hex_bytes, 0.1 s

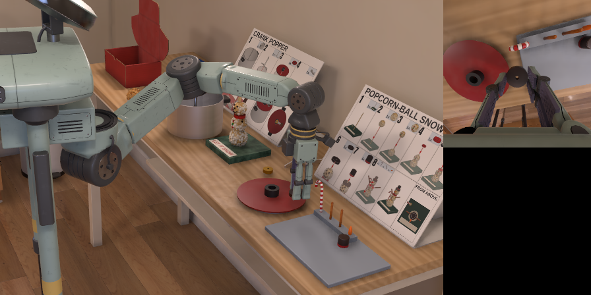R 228 825 1533, 1 100 0, 25 -1 -97, 39. Base. Camera 914, 2 42 91, 100 -4 0

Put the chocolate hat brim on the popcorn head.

7EE73479680A8017C2BF9800800800
